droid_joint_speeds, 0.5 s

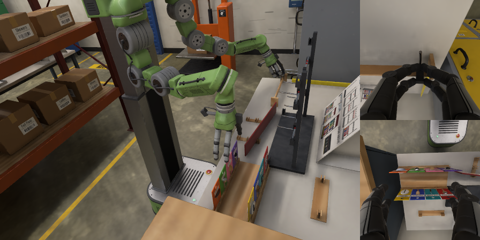R joints 20 -8 88 32 122 145 12, 501 -349 255, 0 0 -100, 0 100 0, 126, tips 18 -74 147, 18 74 147, -18 74 147, -18 -74 147. L joints 52 17 31 37 49 -78 -127, 517 591 62, 53 0 -85, 0 100 0, 0, tips 19 7 144, 18 -6 143, -18 -15 146, -18 15 146. Torso joints 761. Base. Camera 761 -995 863, -47 68 -56, 87 46 -17

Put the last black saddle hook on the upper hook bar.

[0.00, 0.00, 0.00, 0.00, 0.00, 0.00, 0.00, 0.00, 0.000, 0.000, 0.000, 0.000, 0.000, 0.000, 0.000, 0.000, 0.000, 0.000, 0.000, 0.000, -0.08, -0.29, 0.42, 0.24, 0.08, -0.37, 0.39, 1.00, 0.000, -0.005, -0.002, 0.000, 0.009, -0.004, 0.000, 0.007, -0.003, 0.000, -0.009, -0.003, 0.000, 0.000, 0.000, 0.000]
